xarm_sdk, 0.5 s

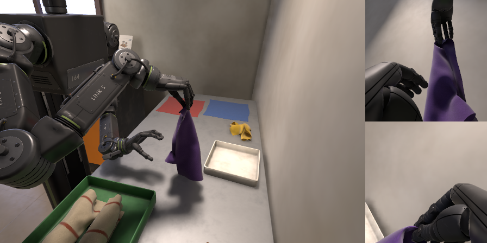R 502 -67 1142, 40 18 -90, 81 38 44, 0, tips 14 32 106, 18 42 105, 5 40 106, -11 39 102, -23 39 92. L 388 -55 950, 96 -20 -21, -28 -37 -89, 70, tips 12 2 104, 18 -81 105, 3 -81 105, -10 -81 102, -23 -80 90. Base. Camera 627 -608 1383, -21 85 -48, 97 26 3
right.set_servo_cartesian([501.6, -67.0, 1142.2, 154.0, 0.1, 115.1])
right.set_gripper_position(0)
right.move_thumb(13.8, 31.9, 106.4)
right.move_index(18.5, 41.8, 105.4)
right.move_middle(4.8, 40.5, 105.9)
right.move_ring(-10.7, 38.6, 102.4)
right.move_little(-23.3, 39.5, 92.0)
left.set_servo_cartesian([388.1, -54.8, 949.6, -103.6, -24.3, -96.2])
left.set_gripper_position(743)
left.move_thumb(12.4, 2.3, 104.5)
left.move_index(17.9, -80.8, 105.0)
left.move_middle(3.0, -80.8, 105.4)
left.move_ring(-10.3, -81.2, 101.9)
left.move_little(-23.1, -80.4, 89.6)
base.move(0.0, 0.0, 0.0)

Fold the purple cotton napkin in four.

right.set_servo_cartesian([503.1, -63.4, 1146.7, 154.0, 0.2, 115.1])
right.move_thumb(15.9, 64.2, 92.0)
right.move_index(15.6, 26.0, 98.1)
right.move_middle(4.2, 31.5, 101.0)
right.move_little(-23.1, 40.3, 92.0)
left.set_servo_cartesian([390.0, -51.7, 953.1, -102.0, -23.9, -96.9])
left.set_gripper_position(850)
left.move_thumb(12.4, 10.3, 103.5)
left.move_index(18.0, -88.9, 104.6)
left.move_middle(3.0, -89.8, 105.4)
left.move_ring(-10.4, -89.4, 102.0)
left.move_little(-24.1, -87.7, 86.0)
base.move(-0.1, 0.0, 0.0)
